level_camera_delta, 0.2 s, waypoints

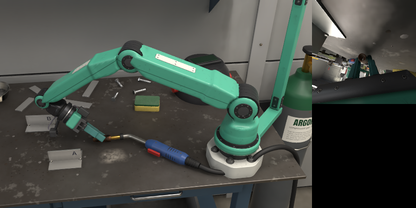R -179 752 926, 79 60 -14, -17 43 89, 22. Camera 779, 0 56 83, 100 -1 0

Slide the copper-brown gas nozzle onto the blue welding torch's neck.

R516500503498500500478
